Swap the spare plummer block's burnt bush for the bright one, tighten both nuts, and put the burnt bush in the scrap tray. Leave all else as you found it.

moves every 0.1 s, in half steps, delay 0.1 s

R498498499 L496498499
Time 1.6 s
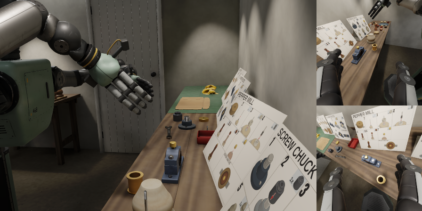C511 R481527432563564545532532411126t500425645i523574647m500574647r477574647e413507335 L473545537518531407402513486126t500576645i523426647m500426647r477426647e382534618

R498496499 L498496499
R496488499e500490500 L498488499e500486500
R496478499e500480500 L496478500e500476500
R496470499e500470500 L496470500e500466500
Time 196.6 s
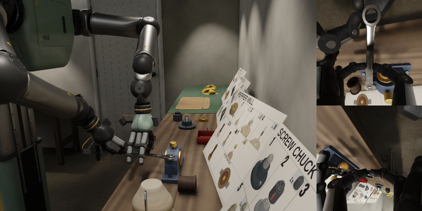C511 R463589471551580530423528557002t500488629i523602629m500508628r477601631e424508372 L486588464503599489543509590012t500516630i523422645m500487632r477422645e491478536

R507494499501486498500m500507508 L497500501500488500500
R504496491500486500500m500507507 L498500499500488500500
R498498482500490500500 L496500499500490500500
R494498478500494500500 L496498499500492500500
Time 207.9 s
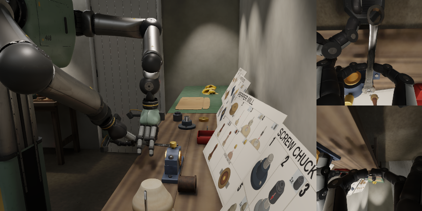C511 R467588489535575556409512540005t500488629i523602629m500510631r477601631e434505377 L491588487499600500530500595012t500517630i523422645m500488631r477422645e493477549

R504500549500520500500 L505500515500520500500
R506498554500522500500 L507498520500524500500
R507498542500522500500 L508498518500522500500
R504498523 L504498510500514500500
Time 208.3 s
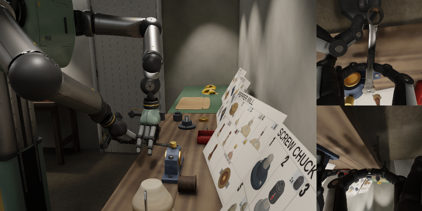C511 R469588498541575551415512552005t500488629i523602629m500510631r477601631e437513386 L492589490499600501543500590012t500517629i523422645m500488631r477422645e493475551

R499498508
hold
hold
hold
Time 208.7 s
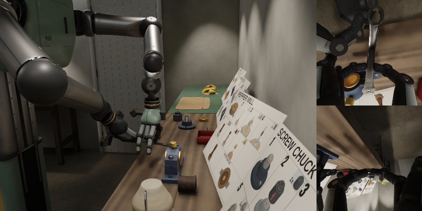C511 R469588500543575549417512555005t500488629i523602629m500510631r477601631e437513387 L493589491499600501547500588012t500517630i523422645m500488631r477422645e493475551

hold
R505500515500510500500 L503498508498510499500e501490503
R512500530500520500500 L507498514498520499500
R515498538498524499500 L509496516500524500500
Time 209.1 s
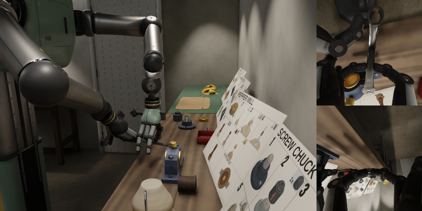C511 R470588501545575547420511559005t500488629i523602629m500510631r477601631e437514388 L493589492499600500551500586012t500517629i523422645m500488631r477422645e493474551

R516498535498522499500 L509496516500522500500
R508498523500514500500 L507498509500514500500
L503498503
hold
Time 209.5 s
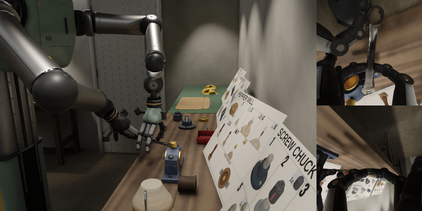C511 R473588507551576541428512569004t500488629i523602629m500510631r477601631e439520397 L495589494499600501562500579012t500517629i523422645m500488631r477422645e493472553

hold
R498500499
hold
R500500500
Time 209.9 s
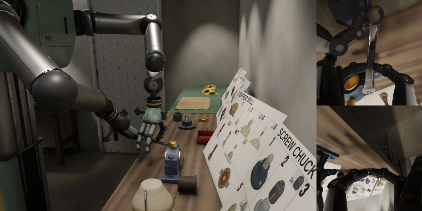C511 R473588507551576541428512569004t500488629i523602629m500510631r477601631e439520397 L495589494499600501561500579012t500517629i523422645m500488631r477422645e493472553

hold
R498500499
R498500499
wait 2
R507498514500510500500 L504498506499510497500
